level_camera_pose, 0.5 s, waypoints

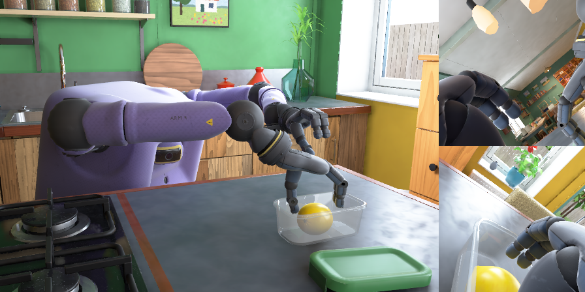R 175 268 708, 22 98 -1, 97 -22 -6, 63, tips 17 1 106, 26 80 107, 7 80 107. L 202 189 854, 27 59 -76, -22 81 54, 44, tips 17 -10 106, 26 -70 107, 7 -70 107. Camera 329, 0 23 97, 100 0 0
R544567427522598499597478494063t500500500i500500500m500500500 L551547464527559424478581554044t500500500i500500500m500500500

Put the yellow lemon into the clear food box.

R540548429522598499597478494063
